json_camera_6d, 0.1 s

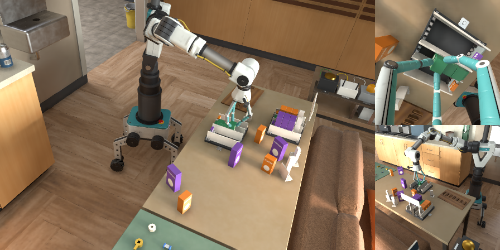R 217 -8 1470, -11 76 64, -91 -34 24, 27, tips 0 -16 198, 20 10 199, -20 10 199. Base. Camera 1781, 8 -77 -63
{"arm": {"position": [0.217, -0.008, 1.470], "rotation": [-0.407, 0.556, -0.725, -0.906, -0.345, 0.245], "gripper": 0.027, "thumb": [0.000, -0.016, 0.198], "index": [0.020, 0.010, 0.199], "middle": [-0.020, 0.010, 0.199]}, "base": [0.000, 0.000, 0.000]}

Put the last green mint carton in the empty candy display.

{"arm": {"position": [0.215, 0.001, 1.479], "rotation": [-0.407, 0.552, -0.728, -0.906, -0.343, 0.247], "gripper": 0.012, "thumb": [0.000, -0.014, 0.197], "index": [-0.001, 0.007, 0.194], "middle": [0.000, 0.007, 0.193]}, "base": [0.000, 0.000, 0.000]}
